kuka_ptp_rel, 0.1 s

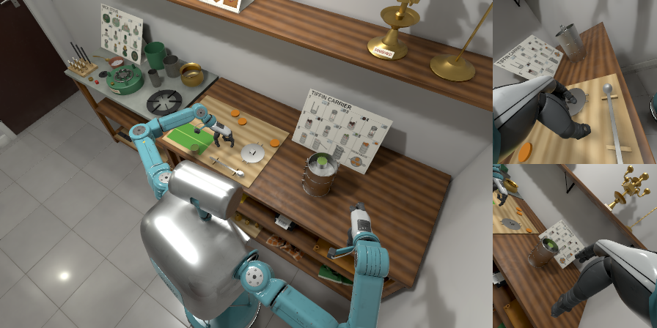R joints 116 87 -50 113 113 -88 7, 381 -360 417, 23 13 -96, 84 48 26, 96, tips 15 -12 123, 21 106 124, 4 106 125. L joints 84 80 -75 100 117 -63 -35, 464 352 126, -13 -13 -98, -64 77 -2, 34, tips 15 -13 124, 15 -80 125, 6 -44 74. Torso joints 252. Base. Camera -68 -402 1296, 37 42 -83, 70 -71 -5

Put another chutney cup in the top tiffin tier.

L: PTP_REL {A1 -1.59, A2 1.28, A3 0.00, A4 -3.80, A5 3.68, A6 -2.67, A7 -4.10}
L: GRIP(33.5)
